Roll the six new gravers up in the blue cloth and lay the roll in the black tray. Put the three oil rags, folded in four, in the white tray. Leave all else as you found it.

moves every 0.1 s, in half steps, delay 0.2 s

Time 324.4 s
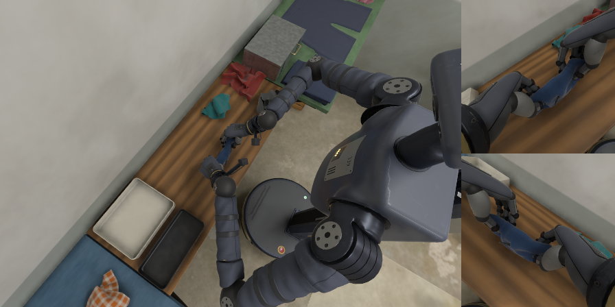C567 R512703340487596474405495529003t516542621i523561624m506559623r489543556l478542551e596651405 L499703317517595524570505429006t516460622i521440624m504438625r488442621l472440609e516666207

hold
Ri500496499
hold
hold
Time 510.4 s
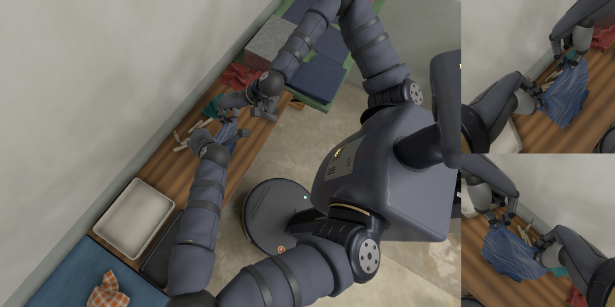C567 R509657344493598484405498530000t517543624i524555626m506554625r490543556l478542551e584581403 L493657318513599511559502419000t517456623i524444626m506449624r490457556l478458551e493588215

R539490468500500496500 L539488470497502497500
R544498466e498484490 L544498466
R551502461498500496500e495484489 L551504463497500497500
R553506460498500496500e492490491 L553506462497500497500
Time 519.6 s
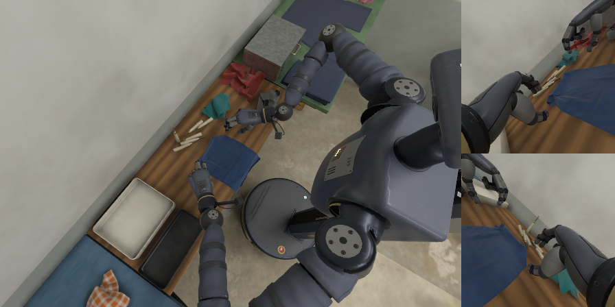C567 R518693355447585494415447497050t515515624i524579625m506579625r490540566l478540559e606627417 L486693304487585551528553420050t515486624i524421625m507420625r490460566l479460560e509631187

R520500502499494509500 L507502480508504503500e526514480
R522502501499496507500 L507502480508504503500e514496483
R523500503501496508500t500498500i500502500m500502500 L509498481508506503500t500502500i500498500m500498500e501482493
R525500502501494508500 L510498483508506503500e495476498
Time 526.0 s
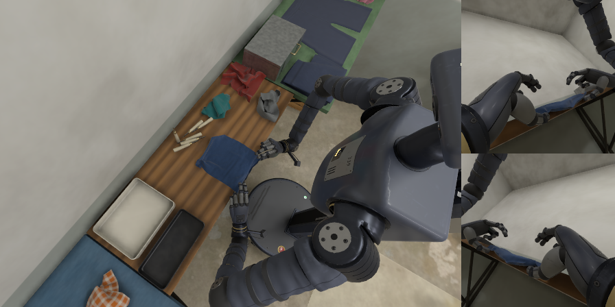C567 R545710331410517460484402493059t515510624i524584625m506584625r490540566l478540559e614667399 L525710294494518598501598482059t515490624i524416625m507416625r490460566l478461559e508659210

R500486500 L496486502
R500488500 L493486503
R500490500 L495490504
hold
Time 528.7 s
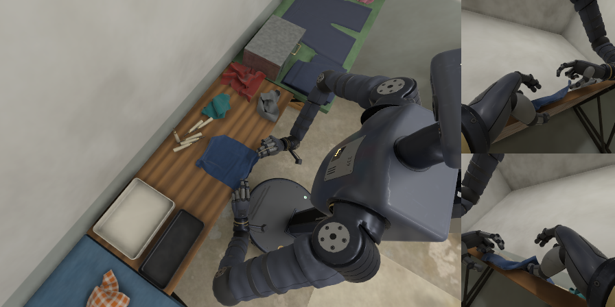C567 R544705331410517460485401493051t515515624i524580625m506581625r490540566l479539559e615664402 L527716301494517598501598483059t515490624i524416625m507416625r490460566l479461559e510665216

Ri500500501m500500501 L489496511
R496502502502500499500t500505499i500498500m500498500r500500499 L494494507l499500502
R494502502t500501499i500498500m500498500 L499490503l499500503
Rt500504499i500497499m500497499 L502488499
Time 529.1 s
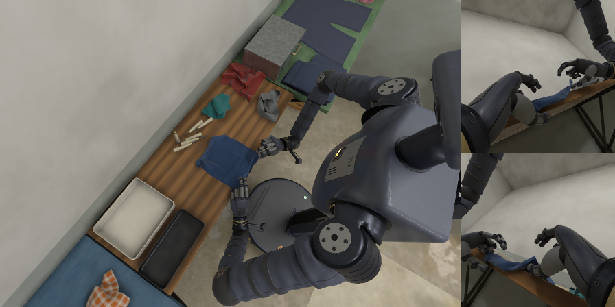C567 R544705331410518460484402492049t515516625i524579626m506580626r490540566l479539559e615664402 L526715302492518598501598482059t515490624i524416625m507416625r490460566l479461559e510664216

R498500501499500498500t500499500i499500500m499500500 L505486496l500500501
R498500501i500499500m500499500 L504484494l500500499
Rt500499500i500501500m500500501 L502482495
R498500501502500499500t500505500i500498500m500498500r500500499 L499484494e491488495
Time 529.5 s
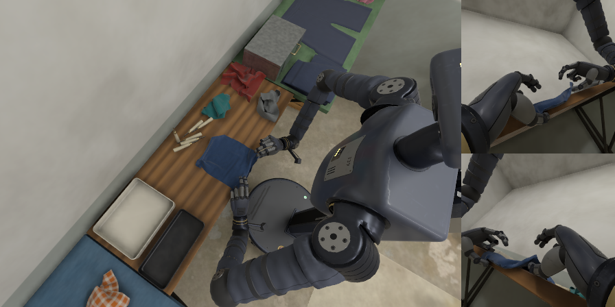C567 R543705331410519460483402492046t515517624i523578625m506578625r490540566l479539559e614663402 L526712301493518598501598482059t515490624i524416625m507416625r490460566l479461560e508662214

R498500501t500501500m500498500r499500500 L497486493
Rt500504500m500498499r499500500 L495488489
R498500501499500498500t500499500i500499500m500499500r500500501 L496490486
L494490485
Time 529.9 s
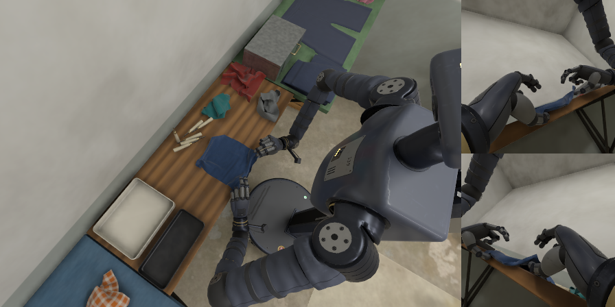C567 R543705332410520460482402491041t515519624i523576625m506576625r490540566l479539559e614663402 L526709300494518598501598482059t515490624i524416625m507416625r490460566l479461560e507659212

Rt500499500i500501500m500501500 L492488486
Rt500504500i500499500m500498500r500500499 L492490486
R501502502502500499500t500500501m500499500r500500499 L493494490
Rt500503500i500498500m500498500 L498496494
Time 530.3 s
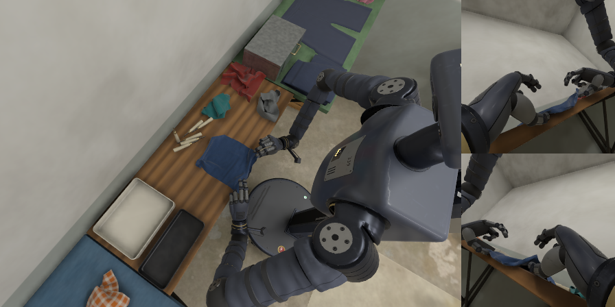C567 R543705332411520460482402492041t515520624i523576625m506575625r490540566l479539559e614663402 L524707296494518598501598482059t515490624i524416625m507416625r490460566l479461560e506656209

R500500500t500498500i500499500m501500500r500500501
hold
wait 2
R500500500501500497500t500501500i500501500m499500500 L500502500t500498500i500501500
R499500498501500493500t500506499i500499500m499498500r500500499 Lt500494500i500503500m500503500r500500499l500500499
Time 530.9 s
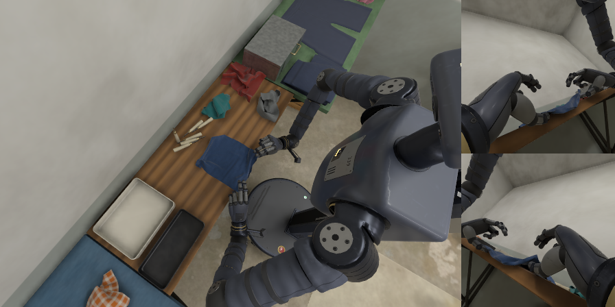C567 R543705332411521460481402491040t515519624i523574625m507574625r490540566l479539559e614663403 L524706296494518598501598482059t515490624i524416625m507416625r490460566l479461560e506656209

R497500499502500490500t500502500i500498500 L500502500t500496500i500504500r499500500l501500500
R497500499504500489500t500505499 L497502499498500501500t500496500r499500500
R498500501506500489500t500500501i500498500m500498500 L497504499t501490499i499506500m499505499r500499498l500500498
R497498499506500489500t500503500i500499500 L500504500498500501500t500496500i500505500m500505500r501500500l500500501
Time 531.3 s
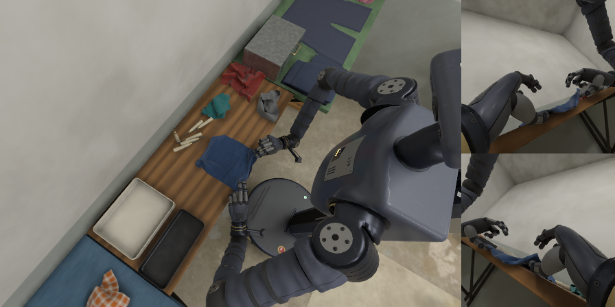C567 R542705332412526461476404489035t515522624i523573625m506573625r490540566l479539559e615661404 L524707296494518598501598482052t515486624i524419625m507419625r490460566l479461559e506656209

R497500499505500487500t501509499i500496500m500495499r500501498l500501498 L500504500t500497500i500505500m500505500l500500501
R497500499505500487500t500501500i500501500m501500500r500500501l500501500 L500504500497500499500t499498500i500505500m500504500l500500501
R499500498506500489500t500505499i500498500m500498500r500500499 L500504500t500497500m500505500
R500502500505500491500t499498501i500498501m500498501r500500501 L499504498498500501500i500504500m500504500
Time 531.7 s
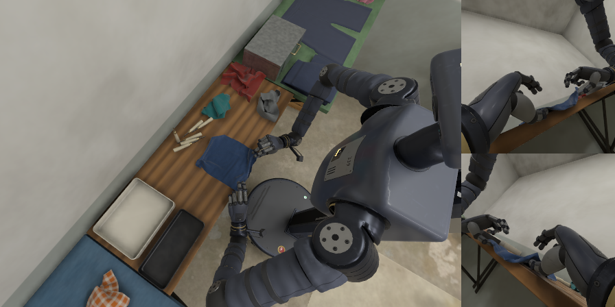C567 R542706332415536462467407485027t516528624i523570625m506569625r490540565l479539558e617658406 L523708295494519598501598481041t515481624i524425625m506424625r491460565l479461560e506656209

R500502500503500492500t500502500i500499500m500499500 L499504498498500501500t500497500i500504500m500504500
R500502500503500492500t500508498i500496499m500496499r500500498l500500498 L500506500t500497500i500504500m500504500
R500504500503500492500t499500500i500498500m500499500r500500501l500499500 L500506500497500499500t500497500i500504500m500504500
R501504502504500494500t500504499i500496499m500497499r500500499l500500499 L500504500t500497500i500504500m500504500
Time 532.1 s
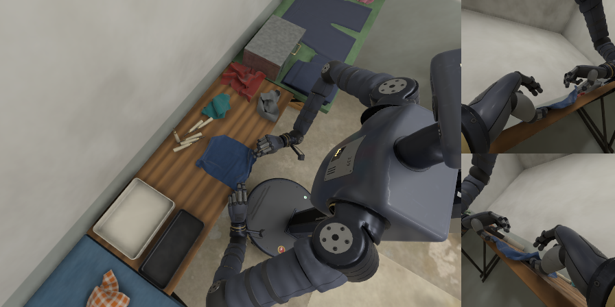C567 R542707331418544464460410482025t515529624i523569625m506568625r490540566l479540559e618656408 L523709295494521598501598479033t515477624i524430625m506429625r491460566l479461560e506656209

R501504502502500495500t500498502i500499501m500498501r500500502l500500501 L499506498498500501500t500497500i500504500m500504500
R503504501502500495500t500501501i500496501m500496501r500500501 L499506498498500501500t500493500i500504500m500504500
R503506501502500495500t500501501i500497501 L502506499i500504500m500504500
R503506501502500495500t500505500i500494500m500495500e495494504 L502506499497500499500t500493500i500504500m500504500
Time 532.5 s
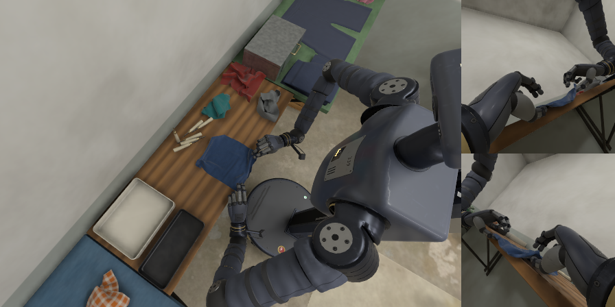C567 R542708332420548465456412480019t515532624i523566625m506565625r490540566l478539559e618655409 L523710295494522597501598478024t515474624i524435625m506434625r491460566l479461560e507656209

R503504501502500495500t500505500i500493500m500494500 L499506498t500497500i500505500m500504500
R500504500t500504499i500496499m500497499r500500499 L499504498t500497500i500505500m500504500
R503504501501500497500t500503500i500496500m500497500r499500500 L502504499498500501500t500497500i500505500m500504500
Rt500504500i500494500m500495500 Lt499497500i500505500m500505500
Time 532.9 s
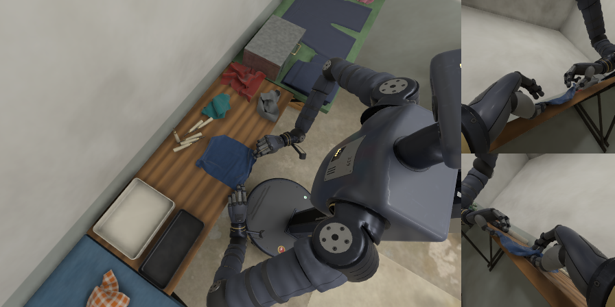C567 R543709332422552465453415479008t515536625i524559626m506559626r490540566l478539559e618654409 L523712295494523597502597477012t516467624i524441625m506439625r491460566l479461560e507657209

R500502500 Lt499496500i500505500m500505500
Rt500504500i500493499m500494500 Lt500496500i500505500m500505500
R500500500t500505500i500493498m500494499r501500500 Lt500496500i500505500m500505500
Rt500505500m500494500 Lt500496500i500506499m500505500
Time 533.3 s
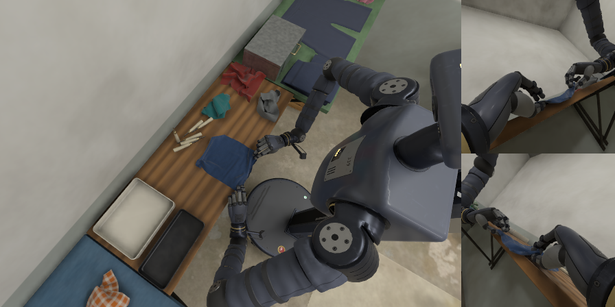C567 R543710332422553466452415478000t515540624i524553626m506554626r489540566l478539559e618654409 L524712295494524597501597476002t515463624i524447626m506445625r491460566l479461560e507657209

Rt500506499m500494499 L500500500t500496500m500505500
Rt500507497m499496497 Lt500495500m500505500
Rt501517494i497493498m499492495r500500498l501500498 Lt500493499
Rt502524490i496490496m498489493r500500497 Lt501492498i498504499m499504498
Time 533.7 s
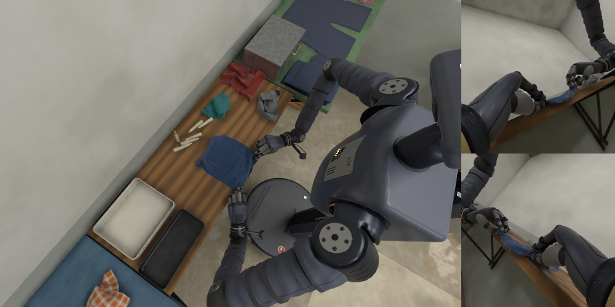C567 R543710332422553466452415478000t515539626i525549625m507551627r490540566l478539559e618654409 L523712295494524597501597476000t515462625i525451625m507450626r491460566l479461560e507657209

Rt503525490i496489496m499488494l501500497 Lt502483494i497508497m499508495r499499498l500500498
Rr500500497 Lt503476490i496512495m498512493r500500497l501500497
Rt503524490m500488494r500500497l500500498 Lt503475490
Rl500500498 Lm497512493r500500497l501499497
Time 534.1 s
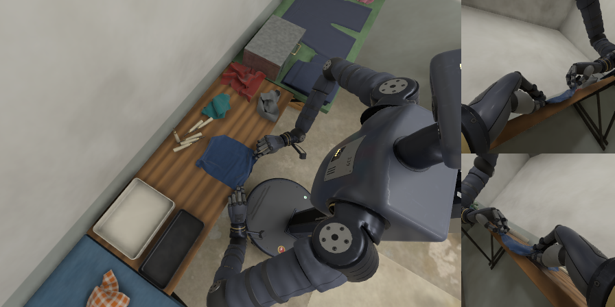C567 R543710332422553466452415478000t515541625i524549625m507550626r491540563l479539557e618654409 L523712295494524597501597476000t515461625i524451625m507450626r490459564l478461559e507657209

Rr500500497l500501498 Lr500500497
Rl500501498 Ll500500498
Rr499500497l500501498 Lr500500497l500500498
Rr499501498l500501498 Ll500500498
Rl500501498 Lr500499497l500499498
Rr500501499 Ll500499498
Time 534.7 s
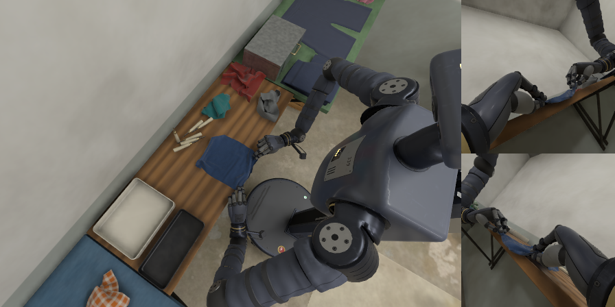C567 R543710332422553466452415478000t516541625i524549625m508550626r490540558l479541552e618654409 L523712295494524597501597476000t514460625i526453625m508451626r491460559l479460553e507657209

Rr500501499
Lr499499499l500499499
Rr500501499 Ll500499499
Rr500501499 Lr499499499
Lr500498499
Rr500501499
hold
Lt503475490
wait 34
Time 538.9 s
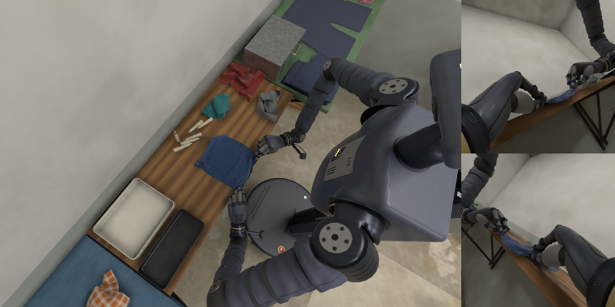C567 R543710332422553466452415478000t516541625i524549625m508550626r490543556l478541551e618654409 L523712295494524597501597476000t514460625i526454624m509450627r490457556l478458551e507657209

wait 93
R502498499 L499498498
R508490494496500511500 L502484495493500499500
R518482490490500522500 L506466493488500498500
R523478488489500524500t502525490 L508460492487500499500
R522480491491500524500 L507464491489500500500
R513488494 L502478495494500501500
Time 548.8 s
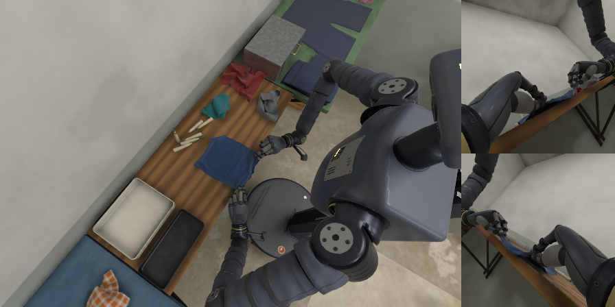C567 R546706330416540463463409483000t516541625i524549625m508550626r490543556l478541551e619657407 L524707293494531595502595469000t514460625i526454624m509450627r490457556l478458551e505650203

R501496497498500505500i496489495
hold
hold
L502500499
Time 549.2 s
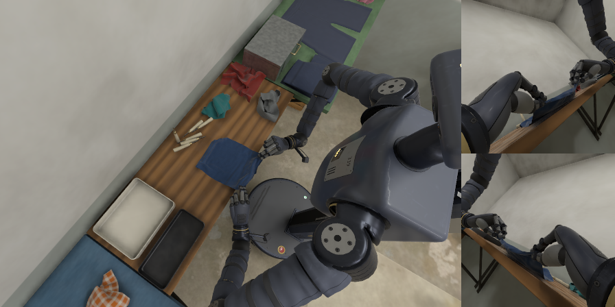C567 R547704329414534462469406486000t515542625i524549625m508550626r490543556l478541551e619659406 L525704293493534594502594466000t514459625i526454624m509450627r490457556l478458551e505647200

hold
R500498500 L500498500
R500490500e498488501 L500490500e497488503
R501480502e498476501 L500478500e498478505
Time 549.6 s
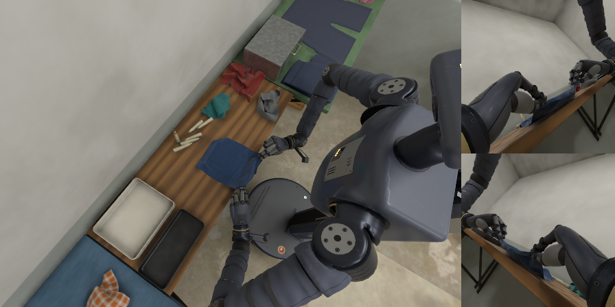C567 R547704329414534462469406486000t515542625i523550625m508550626r490543556l478541551e619658406 L525704293494534594502594466000t514459625i526454624m509450627r490457556l478458551e505647200

R502470499e500468500 L500470500e499470503
R502462499e500462500 L500464500e500464500
R500454500e502456504 L500454500e499456498
R500450500e504454505 L500448500e499452494
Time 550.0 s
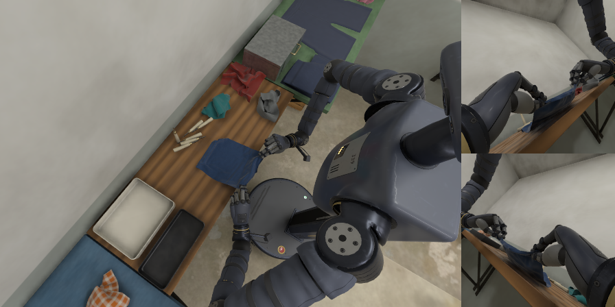C567 R547697329414534462469406486000t515542625i523550625m508550626r490543556l478541551e619652407 L525697293494534594502594466000t514459625i526454624m509450627r490457556l478458551e505640200

R500456500e503458501 L500454500e500456496
R500458500e501458502 L502458499e500458500
R500458500e500458500 L502460499e500460500
R500458500e500458500 L500458500e500460500
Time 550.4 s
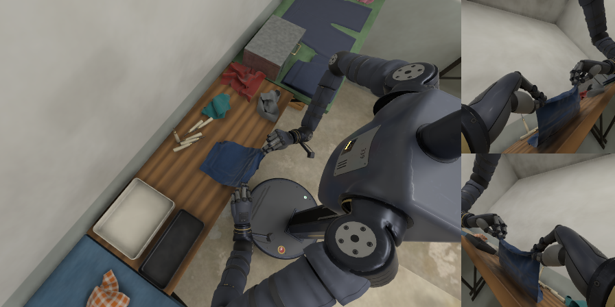C567 R547687329414534462469406486000t515542625i523550625m508550626r490543556l478541551e619642407 L525687293494534594502594466000t514459625i526454624m509450627r490457556l478458551e505630200

R500462500e500460500 L500462500e501460502
R500460500e500460500 L500460500e501460502
R500458500e500458500 L500458500e500458500
R500456500e501456502 L500456500e500458500
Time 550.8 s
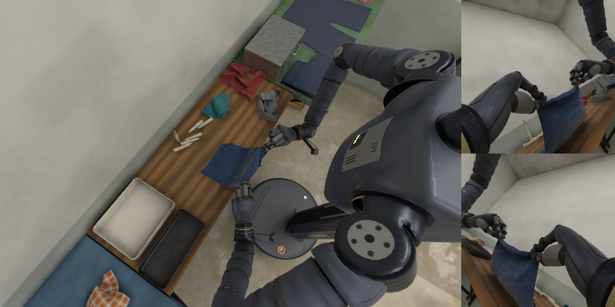C567 R547678329414534462469406486000t515542625i523550625m508550626r490543556l478541551e619633407 L525678293494534594502594466000t514459625i526454624m509450627r490457556l478458551e505621200

R500460500e500458500 L500460500e500460500
R500462500e500460500 L500462500e500460500
R500460500e500460500 L500460500e500460500
R500458500e500458500 L500458500e500460500
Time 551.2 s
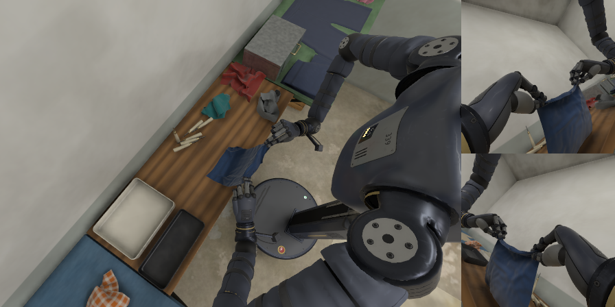C567 R547668330414534462469406486000t515542625i523550625m508550626r490543556l478541551e619624407 L525668293494534594502594466000t514460625i526454624m509450627r490457556l478458551e505611200

R500460500e500458500 L500460500e501460502
R500460500e500458500 L500460500e499460503
R500460500e498458501 L500460500e498460501
R500458500e501458502 L500458500e500460500
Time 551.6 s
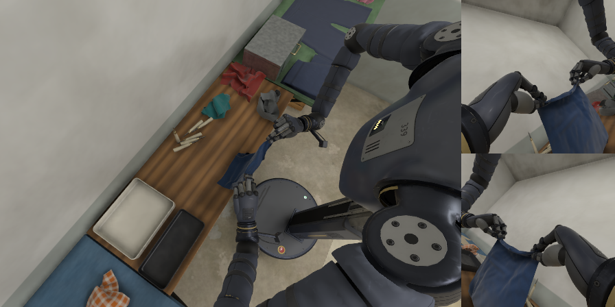C567 R547659330414534462469406486000t515542625i523550625m508550626r490543556l478541551e619614407 L525659293494534594502594466000t514460625i526454624m509450627r490457556l478458551e505602200

R500458500e501458502 L500458500e500460500
R502462499e500460500 L500460500e500460500
R502466499e499464498 L502466499e502464504
R500476500e496468495 L502476499e501472506
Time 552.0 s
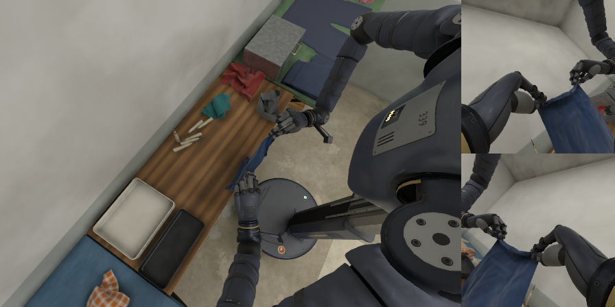C567 R547650330414534462469406486000t515542625i523550625m508550626r490543556l478541551e619605407 L525650293494534594502594466000t514460625i526454624m509450627r490457556l478458551e505593200

R500486500e497480497 L500486500e500484504
hold
hold
hold
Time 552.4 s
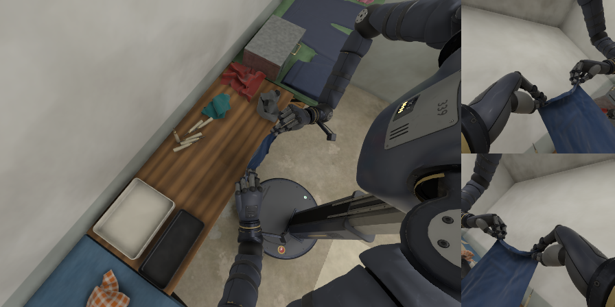C567 R547647329414534462469406486000t515542625i523550625m508551626r490543556l478541551e618601406 L525647293494534594502594466000t514460625i526454624m509450627r490457556l478458551e505589201

hold
hold
hold
hold
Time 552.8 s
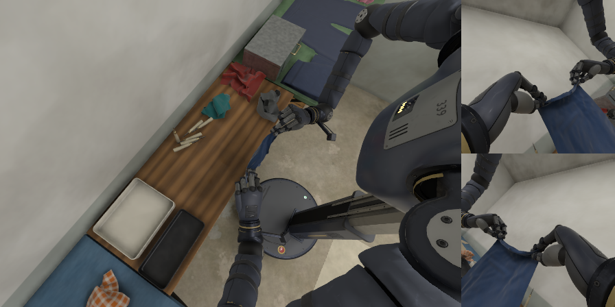C567 R547647330414534462469406486000t515542625i523550625m508551626r490543556l478541551e618601406 L525647293494534594502594466000t514460625i526454624m509450627r490457556l478458551e505589201

hold
hold
hold
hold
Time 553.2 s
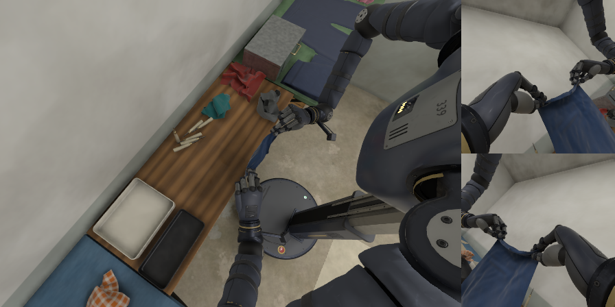C567 R547647330414534462469406486000t515542625i523550625m508551626r490543556l478541551e618601406 L525647293494534594502594466000t514460625i526454624m509450627r490457556l478458551e505589201

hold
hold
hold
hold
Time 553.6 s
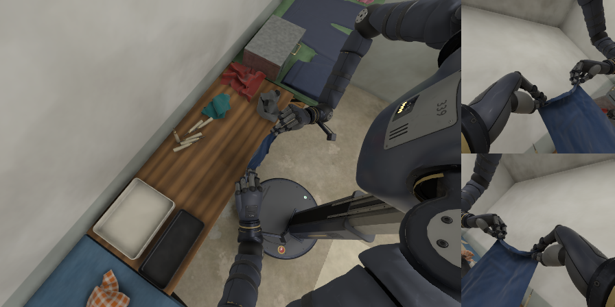C567 R547647330414534462469406486000t515542625i523550625m508551626r490543556l478541551e618601406 L525647293494534594502594466000t514460625i526454624m509450627r490457556l478458551e505589201

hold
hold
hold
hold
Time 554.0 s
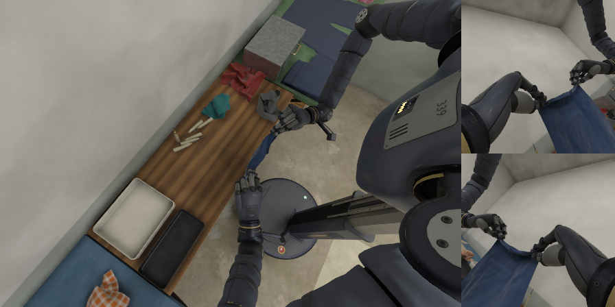C567 R547647330414534462469406486000t515542625i523550625m508551626r490543556l478541551e618601406 L525647293494534594502594466000t514460625i526454624m509450627r490457556l478458551e505589201

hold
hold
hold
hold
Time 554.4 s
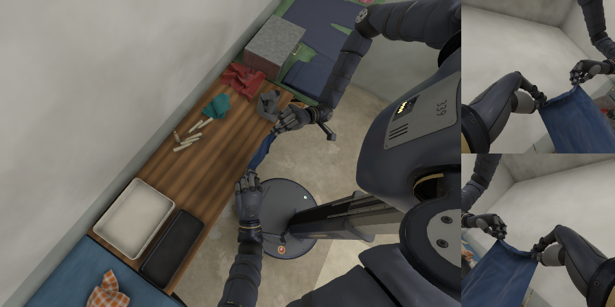C567 R547647330414534462469406486000t515542625i523550625m508551626r490543556l478541551e618601406 L525647293494534594502594466000t514460625i526454624m509450627r490457556l478458551e505589201

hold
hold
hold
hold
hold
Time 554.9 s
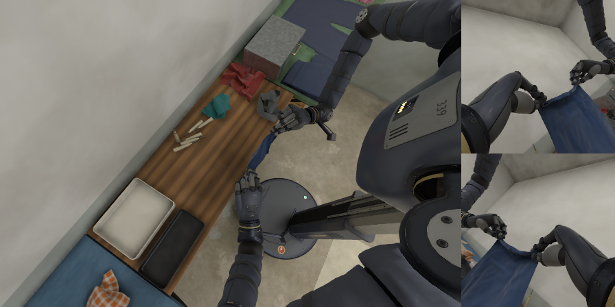C567 R547647330414534462469406486000t515542625i523550625m508551626r490543556l478541551e618601406 L525647293494534594502594466000t514460625i526454624m509450627r490457556l478458551e505589201

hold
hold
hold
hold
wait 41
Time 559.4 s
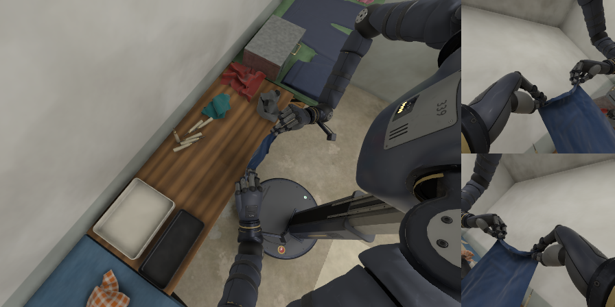C567 R547647330414534462469406486000t515542625i523550625m508551626r490543556l478541551e618601406 L525647293494534594502594466000t514459625i526454624m509450627r490457556l478458551e505589201

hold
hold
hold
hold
